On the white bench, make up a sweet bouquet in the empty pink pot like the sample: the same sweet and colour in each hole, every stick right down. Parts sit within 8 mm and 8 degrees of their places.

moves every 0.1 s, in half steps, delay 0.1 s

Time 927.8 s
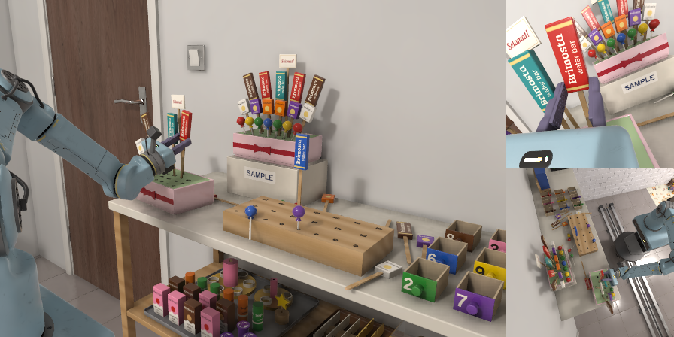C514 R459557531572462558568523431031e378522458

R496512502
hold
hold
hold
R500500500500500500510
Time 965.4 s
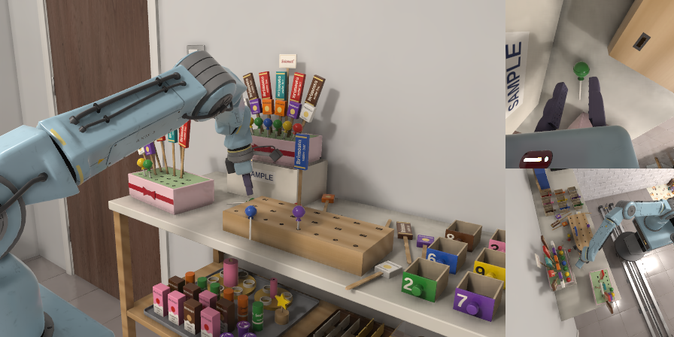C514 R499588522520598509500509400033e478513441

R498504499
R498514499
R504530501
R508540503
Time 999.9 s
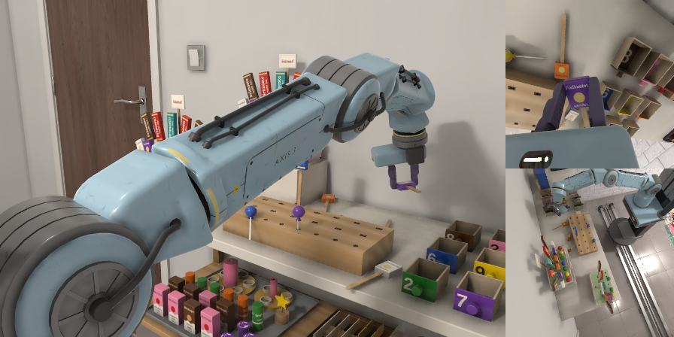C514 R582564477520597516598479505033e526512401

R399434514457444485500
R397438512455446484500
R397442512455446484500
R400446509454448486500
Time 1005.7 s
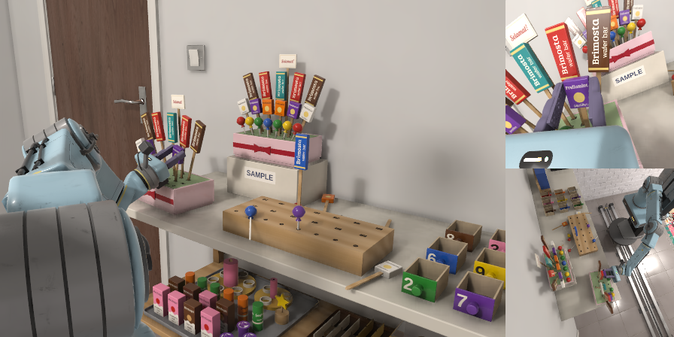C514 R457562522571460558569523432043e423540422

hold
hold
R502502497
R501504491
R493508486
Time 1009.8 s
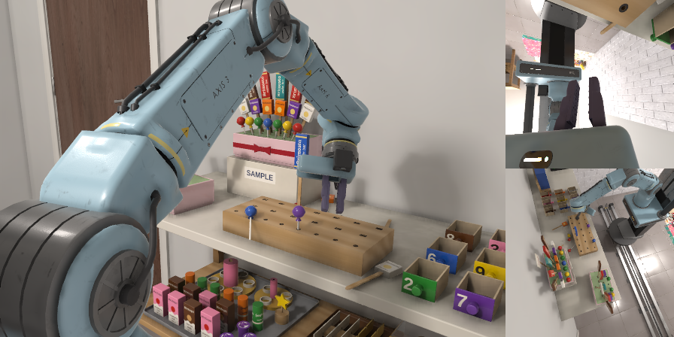C514 R541570432482581445598509482015e502491406

R564532495523560477500e544500474
R564534495523562477500
R561538496522560479500
R552542494521556480500
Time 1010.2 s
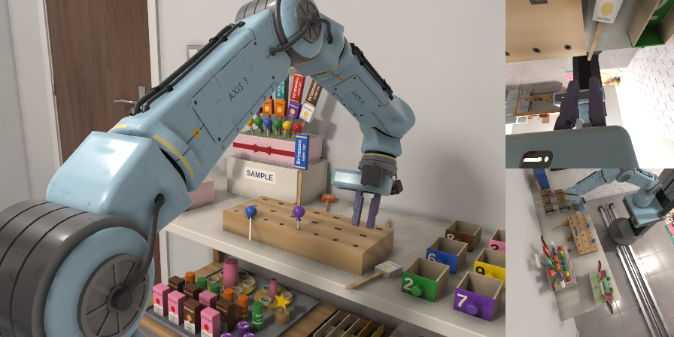C514 R555578432477592469580500440015e511492401

R539544495518548484500
R522546496513534487500
R509544494507520493500
R501526496505508496500
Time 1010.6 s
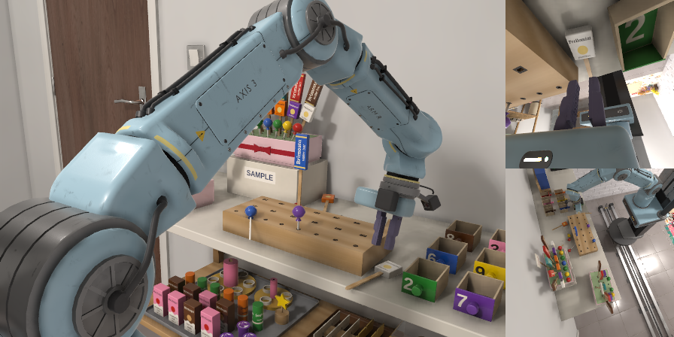C514 R561587430479596484560500420015e514494401

R498510499
R497500501500500500500
R499500502
hold
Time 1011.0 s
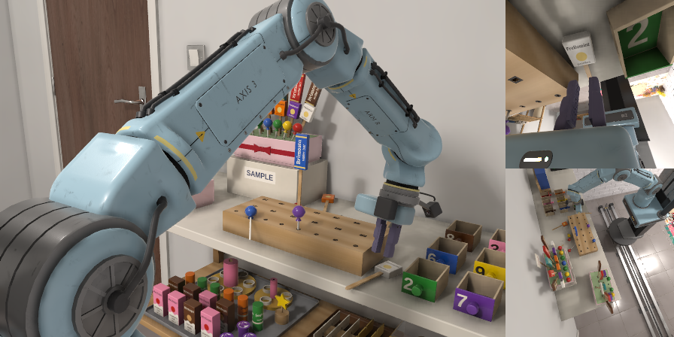C514 R561588430479597485560500420015e514494401

hold
R498506496
R496514495
R495528494
R492540494
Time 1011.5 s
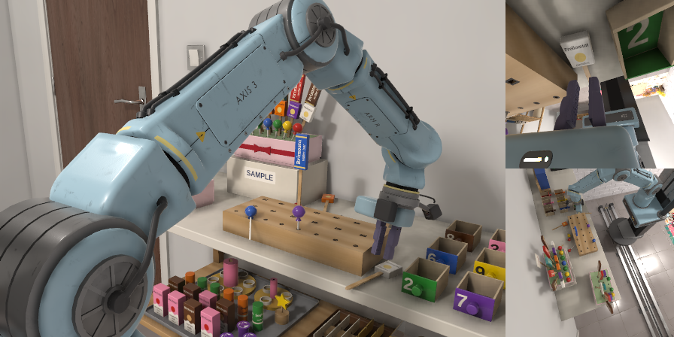C514 R560590430479597485560500420015e514495401

R492538494
R493528496
R498518496
R498510499
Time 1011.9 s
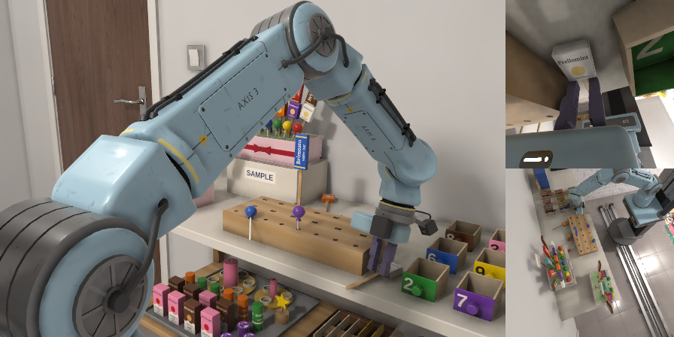C514 R558598428479597485560500420015e515498403

hold
hold
R500500500502500501485
hold
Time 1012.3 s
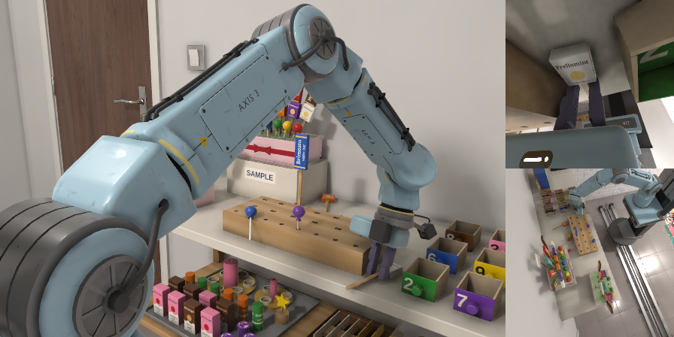C514 R558599428479597485560501420015e515498402

hold
hold
hold
hold
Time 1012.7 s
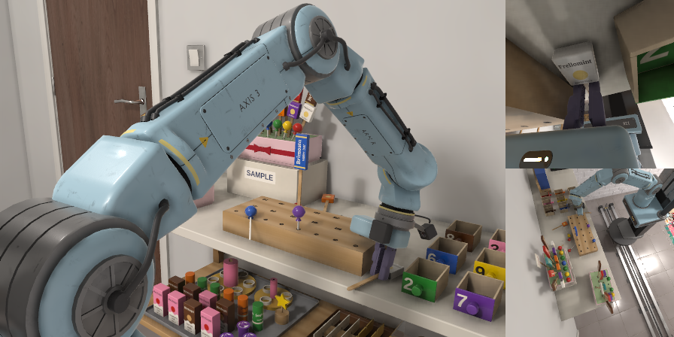C514 R558599428479597486560501420007e515498402

R500498500
R500492500
R500484500
R500472500
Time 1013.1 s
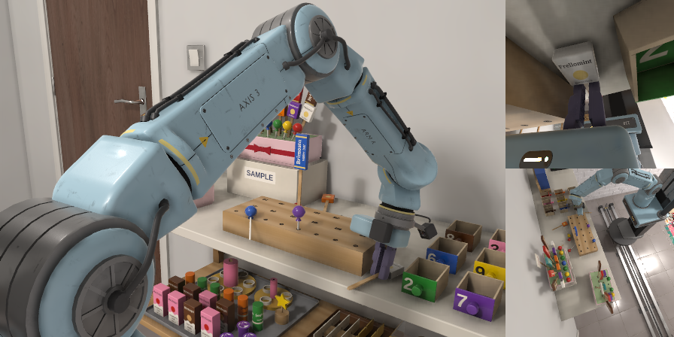C514 R558597428479597486560501420006e515497402

R500460500
R500454500
R501456498
R501472498
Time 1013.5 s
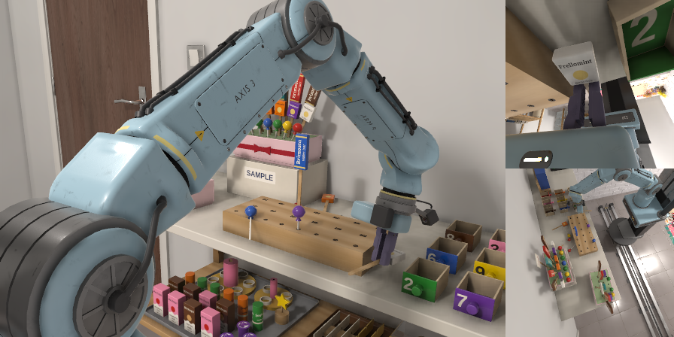C514 R558589428479597486560501420006e512492400

R500490500
hold
hold
R503474502495486497500
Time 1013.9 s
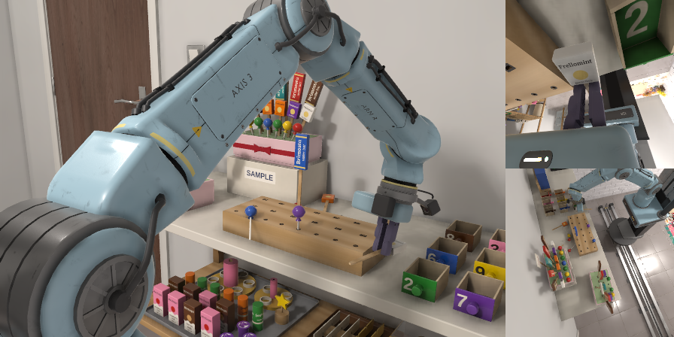C514 R558586428479597486560501420006e512491400

R504450508488472497500
R492444512482456498500e478490507
R480456515477444499500e470494516
R470462519474440499500e460500524
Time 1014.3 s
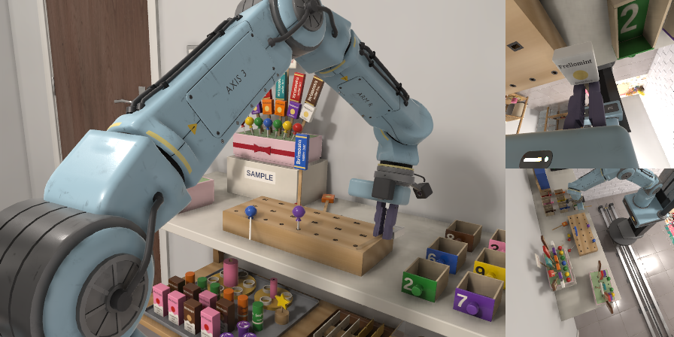C514 R558577430486595472578493438006e507489401

R464468521471438500500e455504527
R464472521469438503500e454508529
R462474520468440505500
R461478522466440504500
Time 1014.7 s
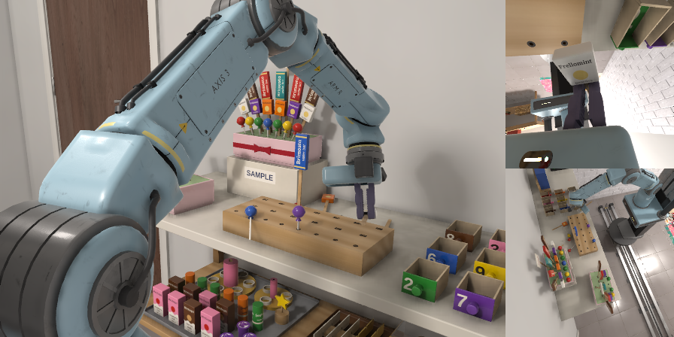C514 R550570434504587450597486482006e497490407

R460478524466442504500
R459478525463442504500
R460480526462442506500
R459482528461444507500
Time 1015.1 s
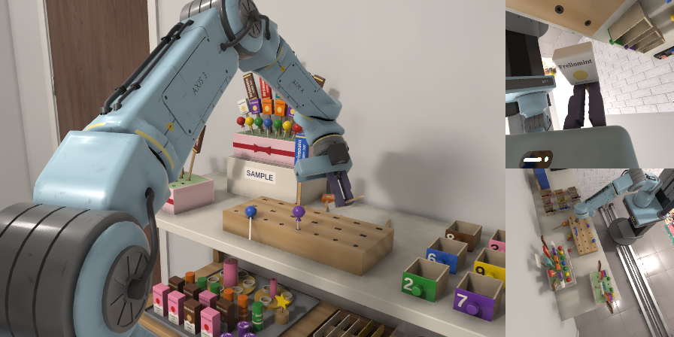C514 R542566439527572436595491530006e485492413

R459482528459446506500
R460482531458446505500
R461482532457446507500
R459482535455448506500
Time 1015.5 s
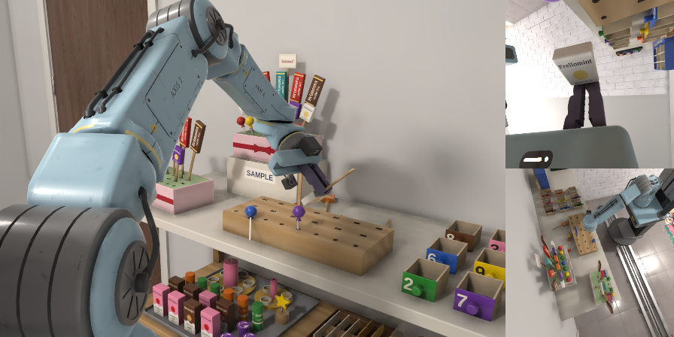C514 R533562446552554434574511566006e472494417

R459484535453450505500
R459488540452450503500
R459488542451452505500
R460488545449454504500
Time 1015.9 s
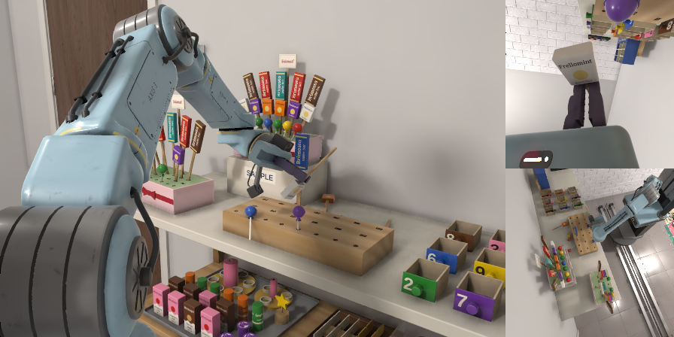C514 R524559454574535442544540580006e459498419

R459488547448454501500
R457490546448454501500
R455490545447456503500e456504497
R454490546444458501500
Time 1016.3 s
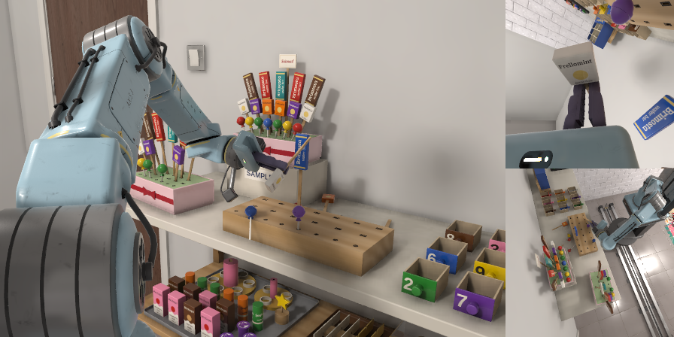C514 R516556463590518461516570569006e448500419

R453490548443460498500
R450492548445460496500
R451492547445460496500
R450492546443462495500
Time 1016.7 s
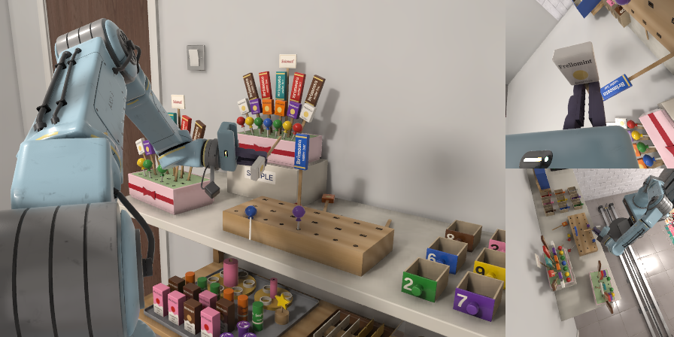C514 R505554474599505486500593537006e438501418

R449492547443462495500
R447494549444464493500
R447496546443464491500
R446496548445462489500
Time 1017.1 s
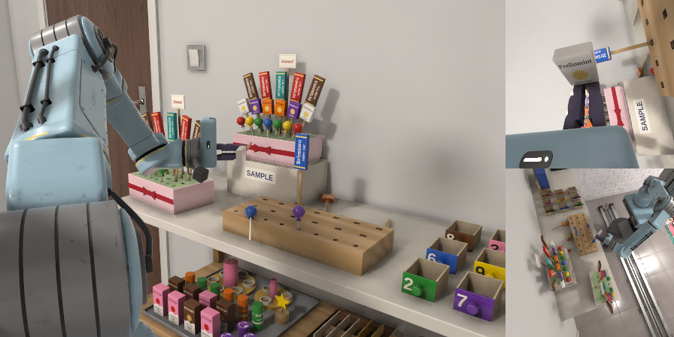C514 R494553484599501513500600493006e431500415

R446496548445462489500
R446498548444462486500
R445500549445462485500
R446502548446462483500
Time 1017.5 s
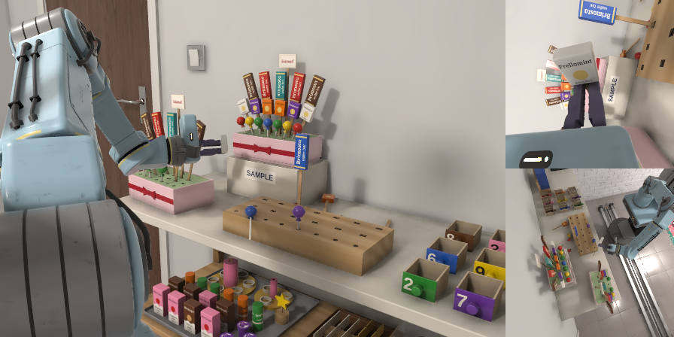C514 R482552494591503540517588455006e427497412

R445504549446460483500e504482491
R446508551447458481500
R450512553450458481500
R454518551456462482500
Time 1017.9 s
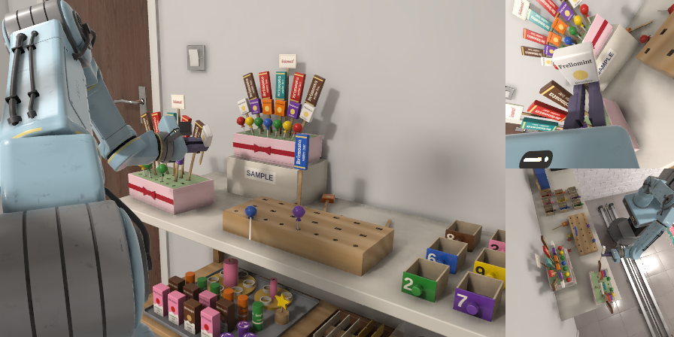C514 R469554507574514566548557433006e428495411

R461524551463466487500
R474532545474474492500
R485534536485484497500
R494524520
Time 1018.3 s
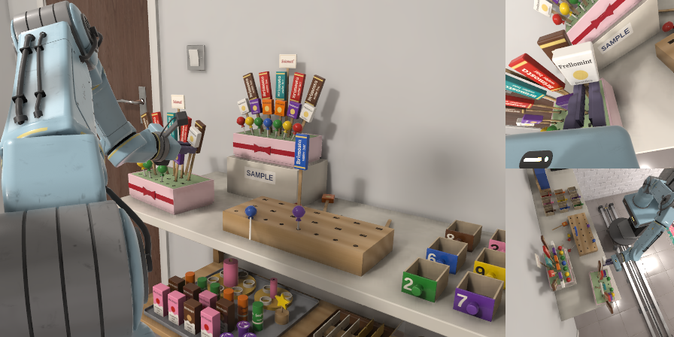C514 R463559515562523575564540434006e430498413

R498508506499498502500
hold
hold
hold
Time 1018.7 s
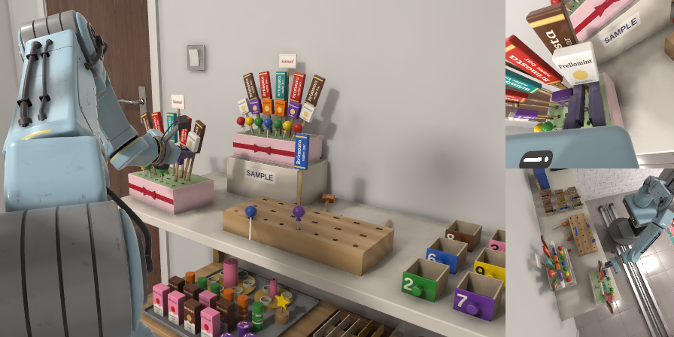C514 R462561517561525576565539435006e430499414

hold
R502504501
R501510503
R497516505
R494518505
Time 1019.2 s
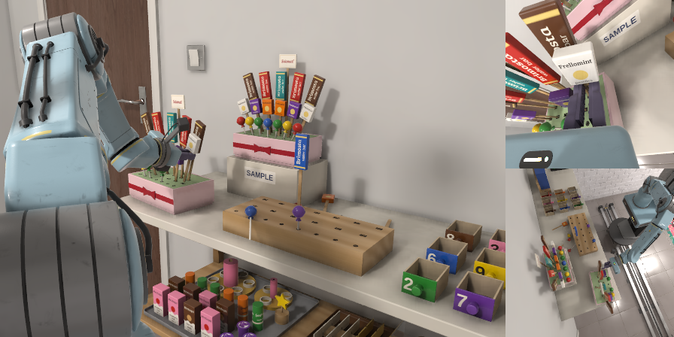C514 R462563518561525576565539435006e430500415

R491524506
R489532509
R489534509
R489530509
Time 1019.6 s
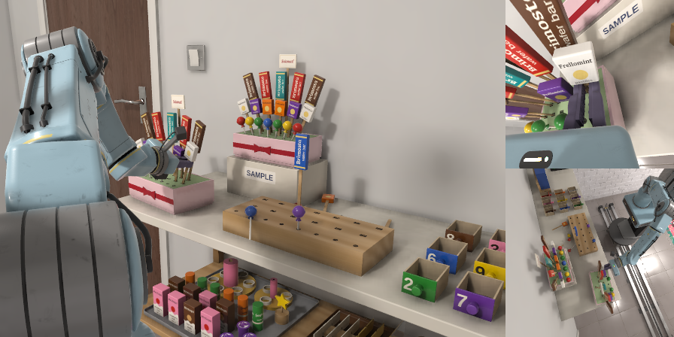C514 R460570519561525575565539435006e429506417

R494520505
R495510504
R499504502
R500502500
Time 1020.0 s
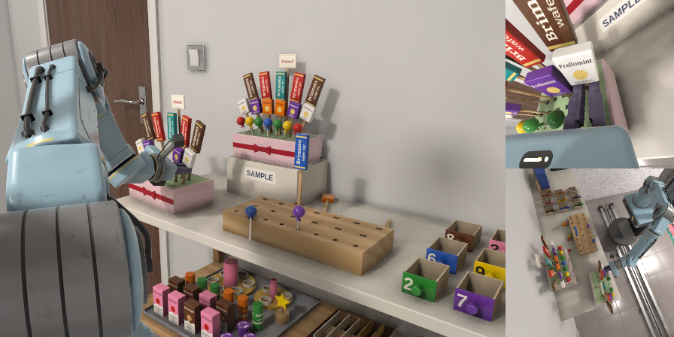C514 R459573520561525576565539435006e428509418

hold
hold
R500500500500500500510
R500500500500500500506
hold
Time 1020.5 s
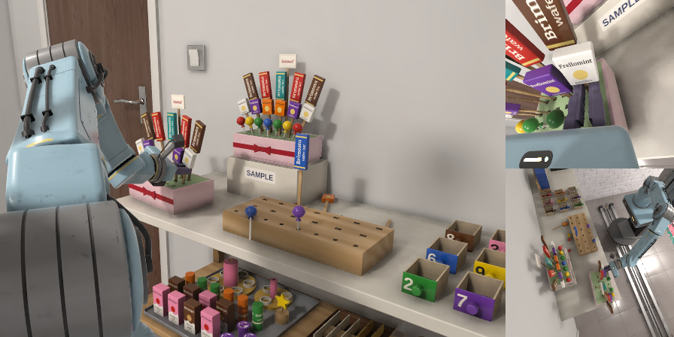C514 R459573520561525576565539435010e429509418

hold
R498500499
R492496490
R486494478
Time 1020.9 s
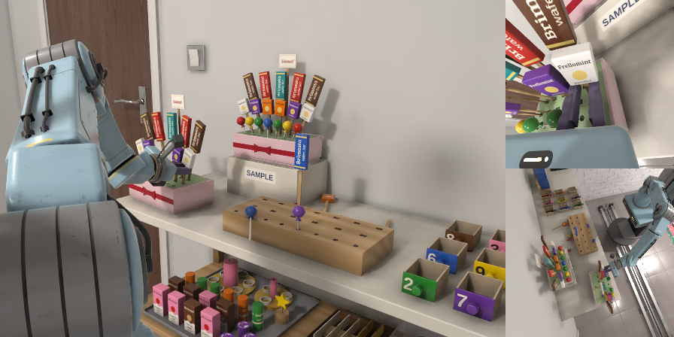C514 R458572519561525576565539435013e428508417

R476490467
R472486459501502503500
R485470447502514511500
R511458435503528521500
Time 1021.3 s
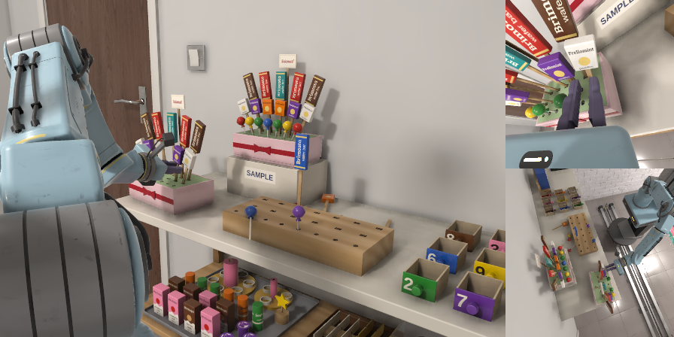C514 R454569510563526573561542433013e424500412

R549464432504540529500
R580478431507550536528
R603490434507558539500
R610496437507560539500
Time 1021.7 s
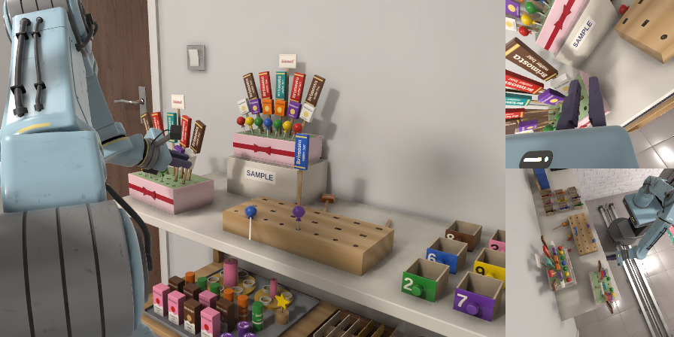C514 R468563496576540551524556420021e432488408

R615502441509560540500
R613506444509558537500
R613506444510560536500
R611508447511558534500
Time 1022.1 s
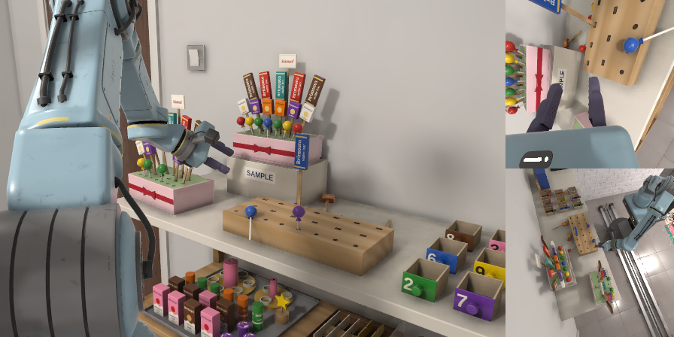C514 R492564483578560519472561426041e449483409

R611508450512558535500e599488500
R609510453512558535500
R609510458514558533500
R609514460516558533500
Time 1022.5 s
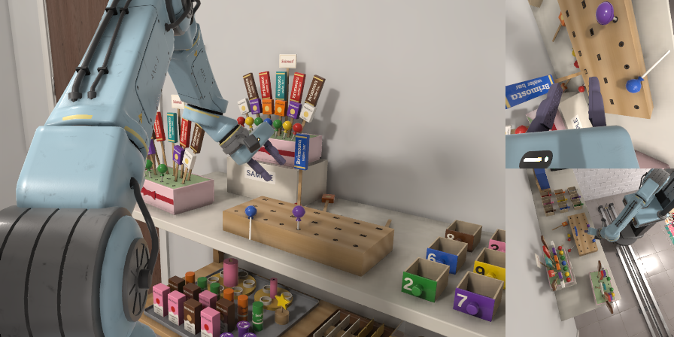C514 R516565473563578495430554453041e470482408

R610516466518556534500
R609520475518556534500
R610524488521556533500
R611530500524554533500
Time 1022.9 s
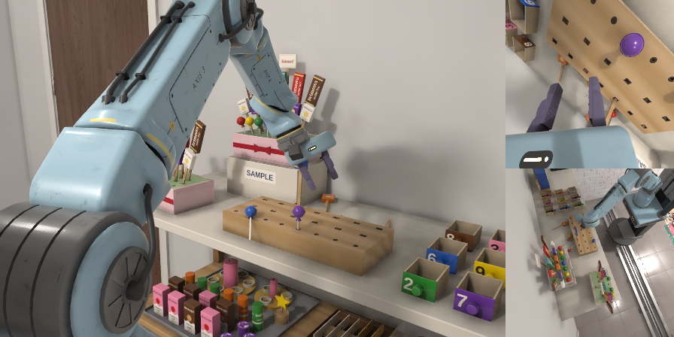C514 R539570468536592485407536496041e493488407

R611538510526552532500
R604548518528548534500
R586554520526540530500
R568556517520532523500
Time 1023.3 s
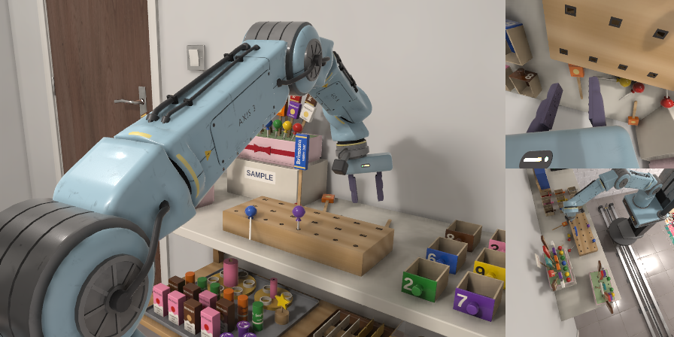C514 R563580471506600497408507538041e515506407

R539554514512520518500
R516546508505510511500
R505526503
hold
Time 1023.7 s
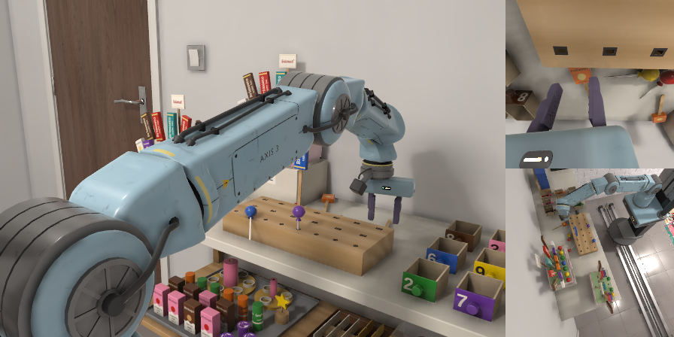C514 R567588473499600500411499545041e522520407

R500500500
hold
R499506502
R497528501502498501500
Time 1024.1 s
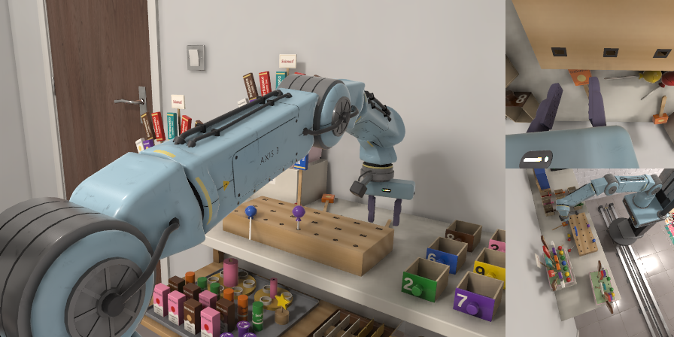C514 R567588473500600500410500545041e522520408

R496550502
R497550501
R499534502
R500516500
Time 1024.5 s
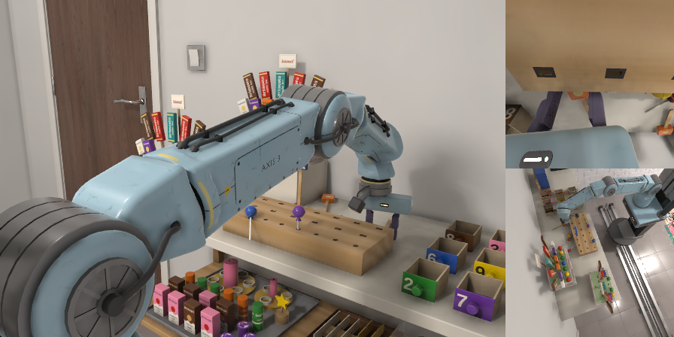C514 R566598473499600501410499544041e523524408

R500510500
hold
hold
R500500500500500500489
